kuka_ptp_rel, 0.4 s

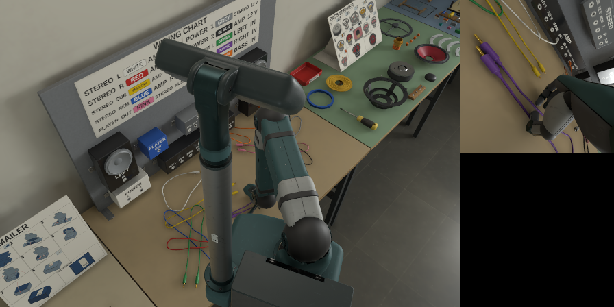R joints -32 72 119 -50 -24, 418 227 -3, 20 -16 -97, 62 78 0, 7, tips 16 29 106, 18 59 107, 6 44 74. Torso joints 803. Base. Camera -412 11 1326, 60 23 -77, 36 -93 0

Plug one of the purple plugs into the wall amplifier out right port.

PTP_REL {A1 0.01, A2 -0.05, A3 0.03, A4 0.01, A5 0.00}
GRIP(4.9)
SET_index({index_x 0.8, index_y -3.1, index_z 0.1})
